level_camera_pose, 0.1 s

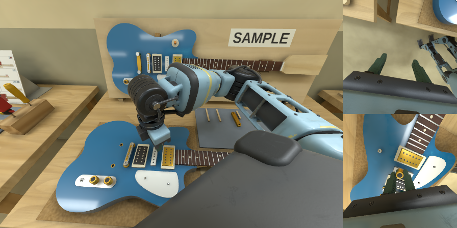R -50 356 206, 1 100 0, 54 -1 -84, 20. L -464 271 -92, 0 100 -1, 100 0 -8, 70. Base. Head -32 45. Camera 1302, 0 71 71, 100 0 0
R487589302501600500554499416020 L384568227500600499600500492070 B500500500 E500500

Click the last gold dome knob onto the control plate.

R472589295501600500551500414011 L384568227500600499600500492069 E501500
